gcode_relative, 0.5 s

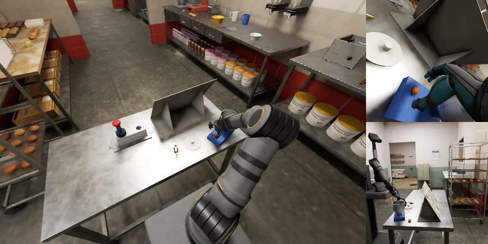R 423 -312 876, 0 -17 -98, 100 1 0, 58, tips 13 4 105, 20 74 106, 5 74 106. Base. Head -28 46. Camera 10 120 1551, 61 -33 -72, -47 -88 0

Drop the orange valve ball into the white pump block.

G91 G1 X0.2 Y1.2 Z-0.9 A0.0 B0.0 C0.0 S57.7
